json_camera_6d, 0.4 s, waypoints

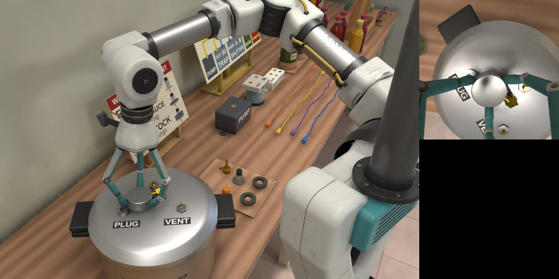R -153 124 815, -9 83 56, 82 -26 51, 52, tips 0 -33 199, 28 16 199, -28 16 199. Camera 822, 0 -79 -61
{"arm": {"position": [-0.153, 0.124, 0.815], "rotation": [-0.569, -0.500, 0.653, 0.818, -0.258, 0.515], "gripper": 0.052, "thumb": [0.000, -0.033, 0.199], "index": [0.028, 0.016, 0.199], "middle": [-0.028, 0.016, 0.199]}}

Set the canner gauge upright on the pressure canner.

{"arm": {"position": [-0.154, 0.115, 0.808], "rotation": [-0.583, -0.479, 0.656, 0.807, -0.247, 0.537], "gripper": 0.037, "thumb": [0.000, -0.013, 0.194], "index": [0.002, 0.002, 0.191], "middle": [-0.003, 0.002, 0.191]}}
